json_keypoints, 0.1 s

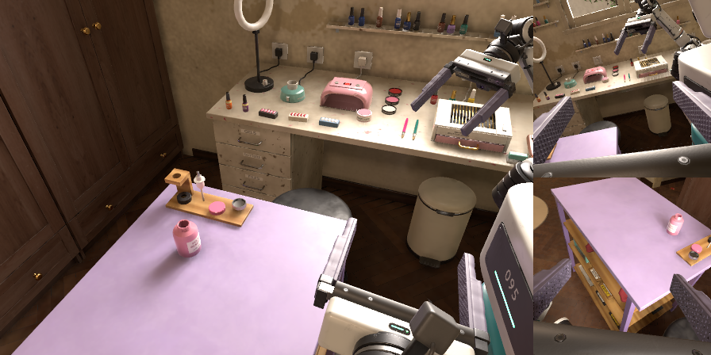R 191 -415 1138, 64 55 -53, 63 -77 -4, 128. L 324 61 1218, -20 -96 -17, -97 22 -9, 128. Base. Camera 420 408 1594, 16 -77 -62, -98 -17 -4
{"right": {"points": [114.0, -481.3, 1201.7, 144.4, -357.9, 1140.5, 238.0, -472.4, 1135.3]}, "left": {"points": [348.0, 177.0, 1238.4, 252.2, 77.4, 1210.7, 396.0, 45.2, 1224.5]}, "base": [0.0, 0.0, 0.000]}

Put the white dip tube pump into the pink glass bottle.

{"right": {"points": [114.3, -481.3, 1201.8, 144.5, -358.0, 1140.6, 238.2, -472.4, 1135.2]}, "left": {"points": [348.1, 177.0, 1238.5, 252.2, 77.3, 1210.8, 396.0, 45.1, 1224.6]}, "base": [50.7, -1.5, -0.059]}
